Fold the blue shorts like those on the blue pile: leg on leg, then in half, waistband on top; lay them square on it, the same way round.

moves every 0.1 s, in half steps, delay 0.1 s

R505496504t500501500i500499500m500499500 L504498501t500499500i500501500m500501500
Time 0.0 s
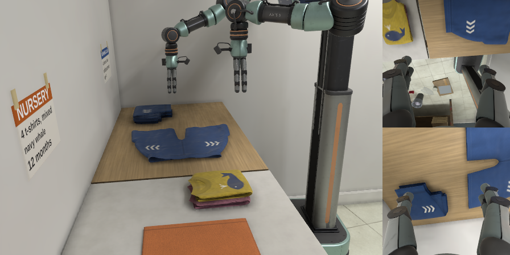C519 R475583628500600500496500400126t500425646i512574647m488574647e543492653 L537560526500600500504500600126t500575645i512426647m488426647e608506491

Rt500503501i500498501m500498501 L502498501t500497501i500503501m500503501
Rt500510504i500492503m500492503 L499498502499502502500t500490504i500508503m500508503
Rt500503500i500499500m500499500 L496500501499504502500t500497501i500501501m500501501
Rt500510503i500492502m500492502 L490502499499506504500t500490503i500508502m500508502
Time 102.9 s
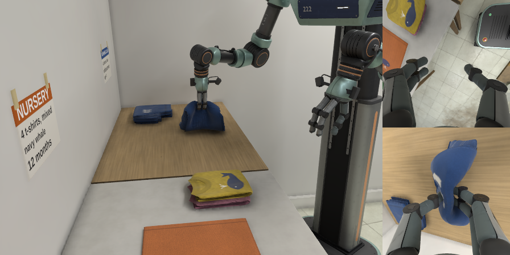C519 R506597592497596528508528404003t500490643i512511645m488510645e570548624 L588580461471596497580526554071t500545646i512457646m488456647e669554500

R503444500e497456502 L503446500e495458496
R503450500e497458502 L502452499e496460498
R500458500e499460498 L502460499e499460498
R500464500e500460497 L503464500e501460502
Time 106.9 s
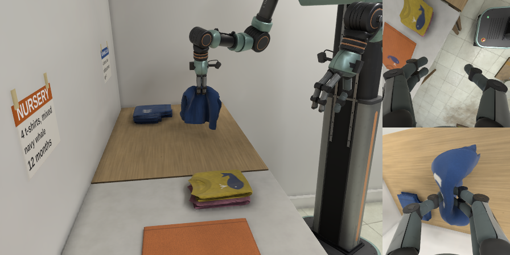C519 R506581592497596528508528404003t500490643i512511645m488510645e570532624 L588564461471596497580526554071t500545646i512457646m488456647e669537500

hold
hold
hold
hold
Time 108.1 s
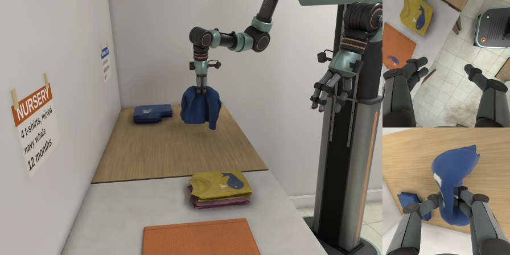C519 R506581592497596528508528404003t500490643i512511645m488510645e570532624 L588564461471596497580526554071t500545646i512457646m488456647e669537500

hold
R503498500498502501500
R504498499
R509498499500504500500
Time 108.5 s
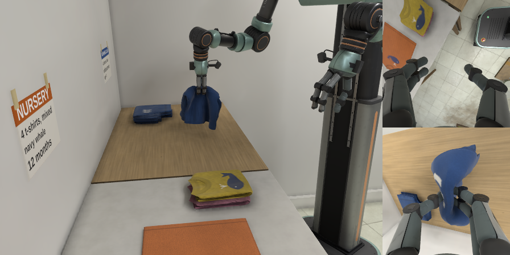C519 R506581592497596527507527404003t500490643i512511645m488510645e570531624 L588564461471596497580526554071t500545646i512457646m488456647e669537500

R512496496500506500500
R515496494498510501500
R518498494498512501500
R520498493498512501500
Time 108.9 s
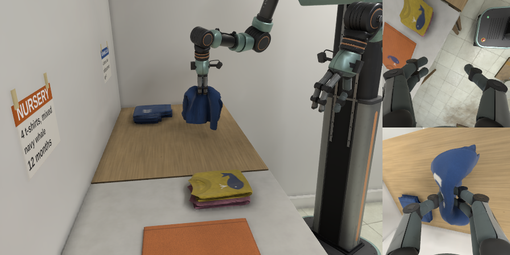C519 R508581591498596527503527404003t500490643i512511645m488510645e571532624 L588564461471596497580526554071t500545646i512457646m488456647e669537500

R521498492497514502500
R526498491496516501500
R527496490496516501500
R527496490497518502500
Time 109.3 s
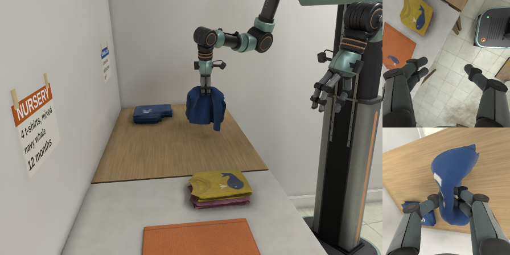C519 R512581589500597525493525403003t500490643i512511645m488510645e574532624 L588564461471596497580526554071t500545646i512457646m488456647e669537500

R529498489497520502500
R531498488497520502500
R532498487496520501500
R533498488496522501500
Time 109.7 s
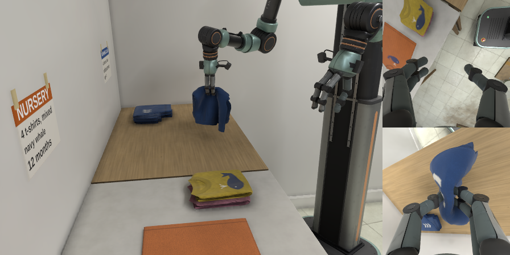C519 R517581587502597523481522405003t500490643i512511645m488510645e578533624 L588564461471596497580526554071t500545646i512457646m488456647e669537500

R533498488496524501500
R535496487497524502500
R535498487497522502500
R535498487497522502500
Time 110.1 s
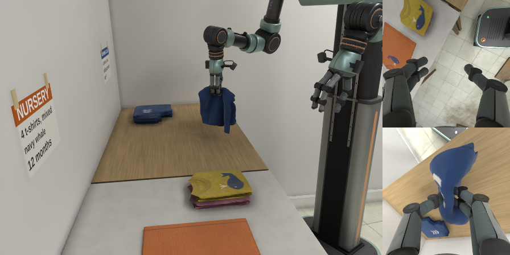C519 R524581584504598519465519408003t500490643i512511645m488510645e583534623 L588564461471596497580526554071t500545646i512457646m488456647e669537500

R535498487496522501500
R535496487496524501500
R532498487496524501500 L501498502
R533498488497522502500
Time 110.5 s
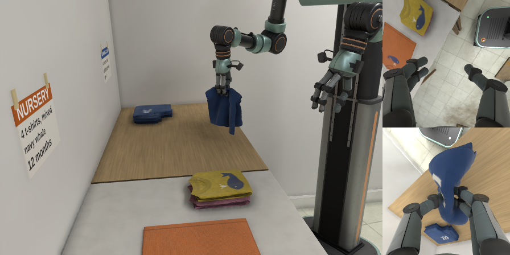C519 R532581581506599515448516416003t500490643i512511645m488510645e589535622 L589564461471596497580526554071t500545646i512457646m488456647e669537500

R533498488497520502500
R531498488497520502500
R529498489496520501500
R527496490496518501500
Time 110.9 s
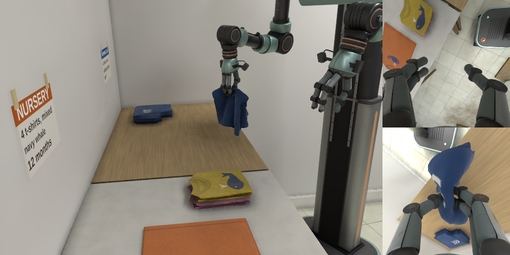C519 R539581578507599511435513425003t500491643i512511645m488510645e596535620 L588564461471596497580526554071t500545646i512457646m488456647e669537500

R526498491497518502500
R524498492497516502500
R524498492498516501500
R521498492498514501500
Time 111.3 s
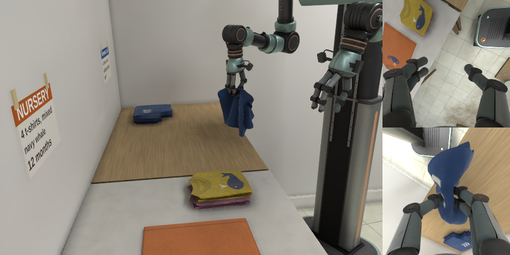C519 R544581576507599508426511434003t500491643i512511645m488510645e602535619 L588564461471596497580526554071t500545646i512457646m488456647e669537500

R520498493498512501500
R515498497498508501500
R512498496498506501500
R509498499498506501500
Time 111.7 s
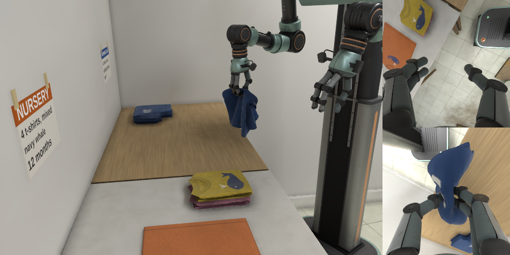C519 R547581574507600506420510440002t500491643i512511645m488510645e607535617 L588564461471596497580526554071t500545646i512457646m488456647e669537500

R507498500
hold
hold
hold
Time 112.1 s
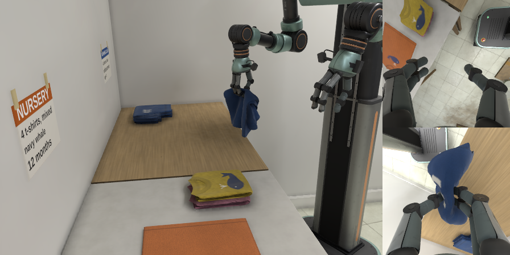C519 R549581574507600505418509443002t500491643i512511645m488510645e609535616 L588564461471596497580526554071t500545646i512457646m488456647e669537500

B501499499
B505494494
B511486485
B518477476
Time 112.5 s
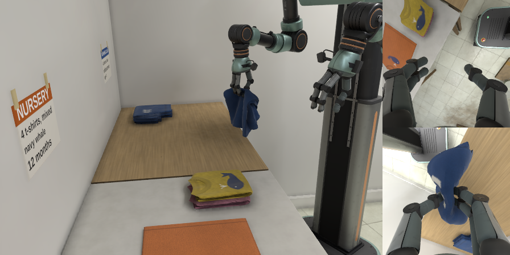C519 R548580574507600505418508443002t500491643i512510645m488510645e608535616 L587564461471596498581526553071t500545646i512457646m488456647e667537501

B524469468
B530461461
B534455454
B537450450
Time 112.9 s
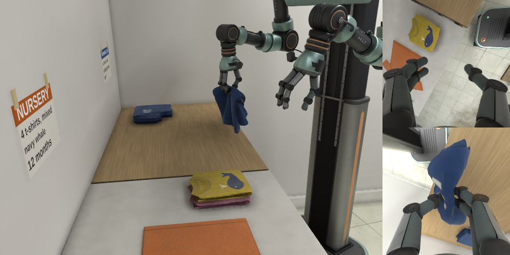C519 R535580588507600505413508451002t500491643i512510645m488510645e598534625 L564564471471596500585526546071t500545646i512457646m488456647e647537504

B538448447
B539446445
B540445443
B540446445
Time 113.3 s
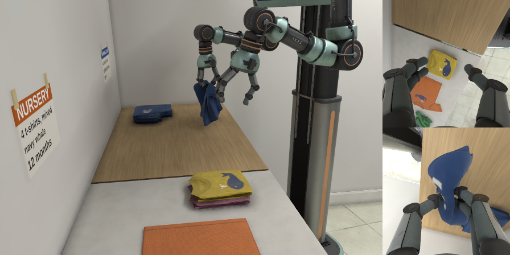C519 R516581610508600504408509463002t500491643i512510645m488510645e583535640 L529564491471596504591526534071t500545646i512457646m488456647e612537513

B538449448
B535452451
B531458457
B527464463
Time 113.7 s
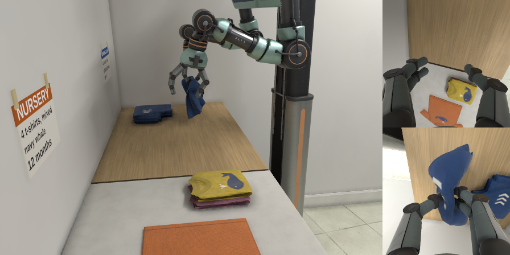C519 R497581644509600502402509480002t500491643i512510645m488510645e570534658 L488564524473596509595525517071t500545646i512457646m488456647e578537528

B522471470
B516480478
B510488487
hold
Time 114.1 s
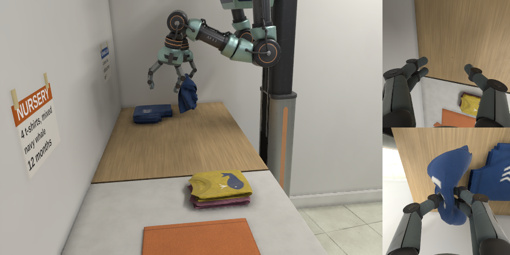C519 R490581662509600501401509489002t500491643i512510645m488510645e564534669 L470564544474596511596525508071t500545646i512457646m488456647e560537539

hold
hold
hold
hold
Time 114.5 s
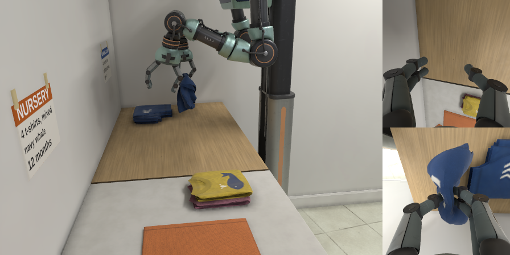C519 R491580662508600501401509490002t500491643i512510645m488510645e564534670 L470564545474596512596526507071t500545646i512457646m488456647e559537540

hold
hold
hold
hold
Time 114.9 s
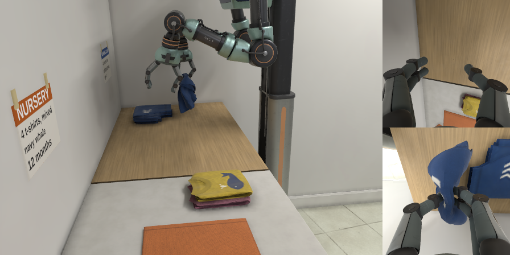C519 R490581663509600501401509490002t500491643i512510645m488510645e563535670 L469564545474596512596526507071t500545646i512457646m488456647e559537540

hold
hold
hold
hold
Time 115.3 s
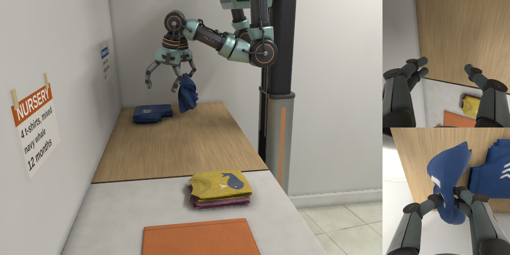C519 R490580663508600501401509490002t500491643i512510645m488510645e563535670 L469564545474596512596526507071t500545646i512457646m488456647e559537540

hold
hold
hold
hold
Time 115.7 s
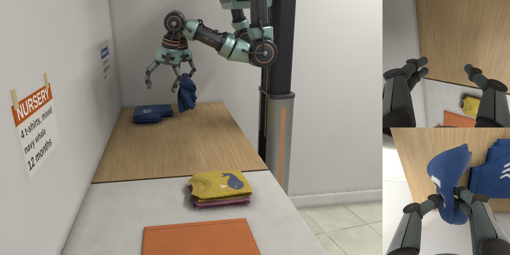C519 R490581663509600501401509490002t500491643i512510645m488510645e563535670 L469564545474596512596526507071t500545646i512457646m488456647e559537540

hold
hold
hold
hold
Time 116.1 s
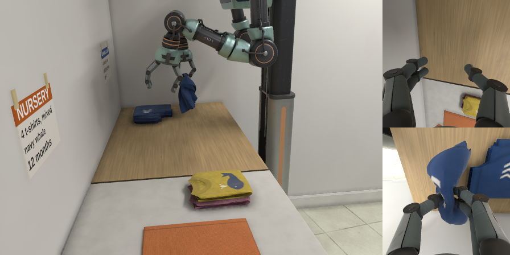C519 R490581663508600501401509490002t500491643i512510645m488510645e563535670 L469564545474596512596526507071t500545646i512457646m488456647e559537540

hold
hold
hold
hold
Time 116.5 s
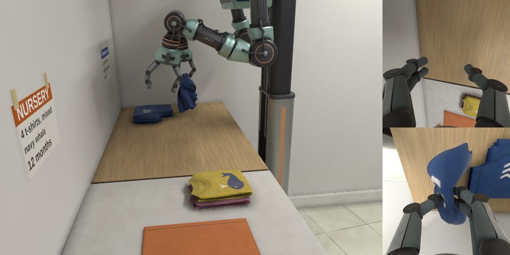C519 R490581663509600501401509490002t500491643i512510645m488510645e563535670 L469564545474596512596526507071t500545646i512457646m488456647e559537540

hold
hold
hold
hold
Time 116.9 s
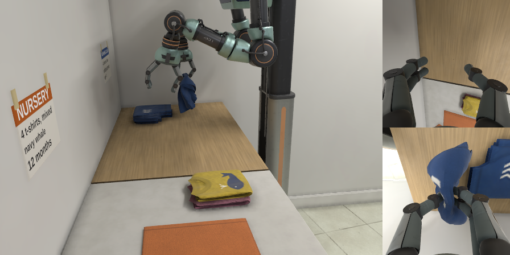C519 R490581663509600501401509490002t500491643i512510645m488510645e563535670 L469564545474596512596526507071t500545646i512457646m488456647e559537540

hold
hold
hold
hold
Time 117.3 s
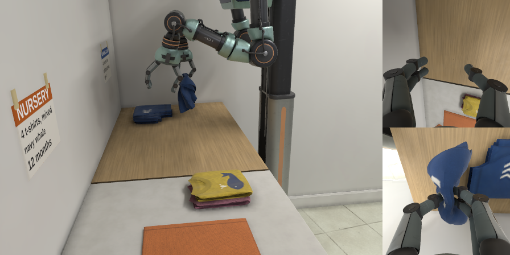C519 R490581663509600501401509490002t500491643i512510645m488510645e563535670 L469564545474596512596526507071t500545646i512457646m488456647e559537540

hold
hold
hold
hold
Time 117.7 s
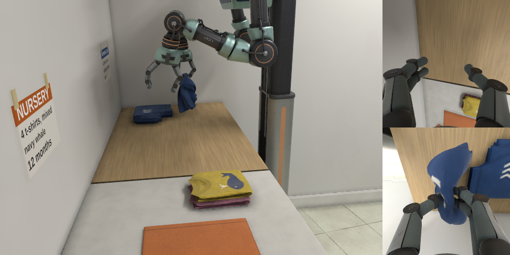C519 R490581663509600501401509490002t500491643i512510645m488510645e563535670 L469564545474596512596526507071t500545646i512457646m488456647e559537540

hold
hold
hold
hold
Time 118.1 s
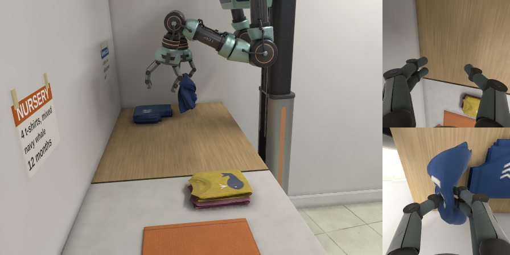C519 R490581663509600501401509490002t500491643i512510645m488510645e563535670 L469564545474596512596526507071t500545646i512457646m488456647e559537540

hold
hold
hold
hold
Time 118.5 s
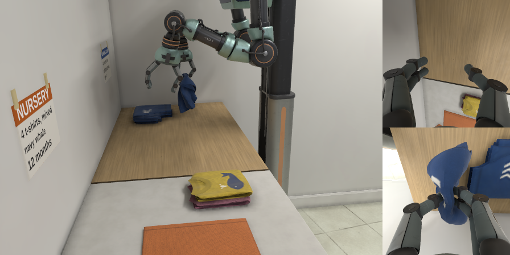C519 R490581663509600501401509490002t500491643i512510645m488510645e563535670 L469564545474596512596526507071t500545646i512457646m488456647e559537540

hold
hold
hold
hold
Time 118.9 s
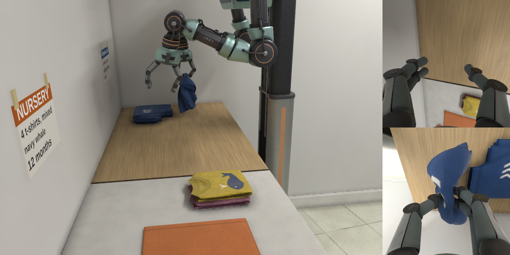C519 R490581663509600501401509490002t500491643i512510645m488510645e563535670 L469564545474596512596526507071t500545646i512457646m488456647e559537540

hold
hold
hold
R502500501500502500500
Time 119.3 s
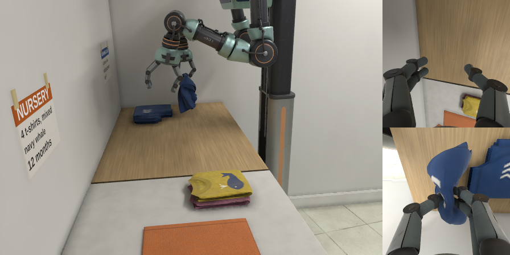C519 R490581663509600501401509490002t500491643i512510645m488510645e563535670 L469564545474596512596526507071t500545646i512457646m488456647e559537540

hold
R502502501498502499500
R502506501
R502510501501502498500
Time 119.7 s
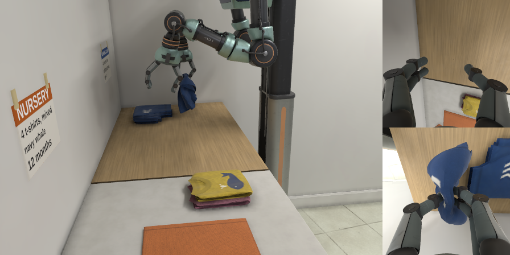C519 R490581663509600501401509491002t500491643i512510645m488510645e563535671 L469564545474596512596526507071t500545646i512457646m488456647e559537540

R502512501502500496500
R502514501
R502514501500500496500
R500518500
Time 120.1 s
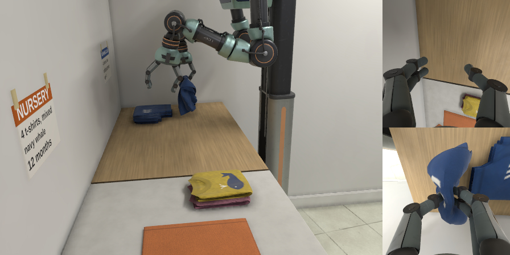C519 R490584663511599501401511491002t500491643i512510645m488510645e562535671 L469564545474596512596526507071t500545646i512457646m488456647e559537540

R497518501500500496500
R497520501501500494500
R497522503502500492500
R493522501502500492500
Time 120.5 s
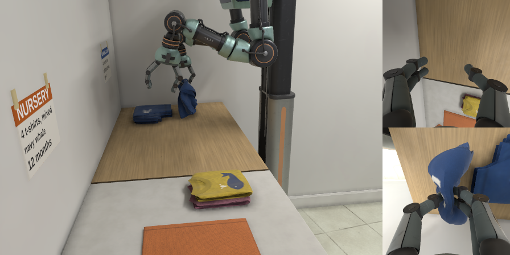C519 R490588663515599501402515491002t500491643i512510645m488510645e560535671 L469564545474596512596526507071t500545646i512457646m488456647e559537540

R489522499502500492500
R487522499500500491500
R485522500501500489500
R480522500501500489500
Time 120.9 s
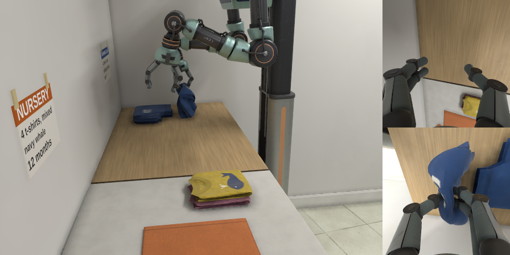C519 R487594663522598502403522491002t500491643i512510645m488510645e554537670 L469564545474596512596526507071t500545646i512457646m488456647e559537540

R478522499501502489500
R477520498501502487500
R475518497501500487500
R472518498501500487500
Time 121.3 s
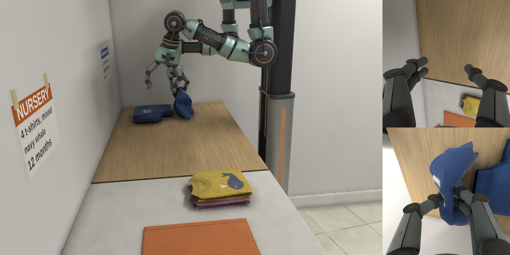C519 R483599663530595502405530492002t500491643i512510645m488510645e544538669 L469564545474596512596526507071t500545646i512457646m488456647e559537540

R472516498501500489500
R472514498500500491500
R470512497502500492500
R470510497502500492500
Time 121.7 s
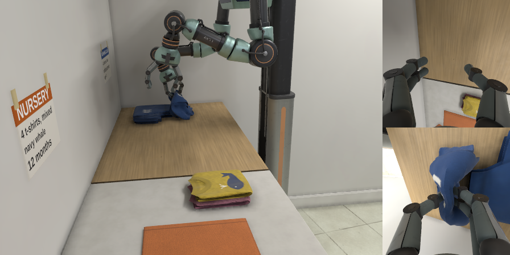C519 R476603663539592503408539492002t500490643i512510645m488510645e532537667 L469564545474596512596526507071t500545646i512457646m488456647e559537540

R470508497501500494500
R470508497500500496500
R470506497500500496500
R472506498500500496500
